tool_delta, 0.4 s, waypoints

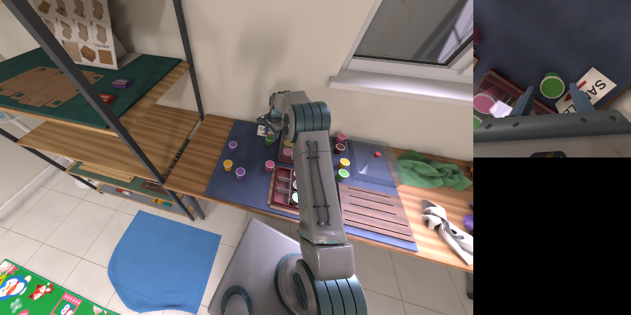R 190 646 628, 0 100 0, -49 0 87, 62. Base. Camera 724, 0 81 59, 100 0 0

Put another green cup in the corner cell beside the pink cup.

R501501515499500499500 B500500500
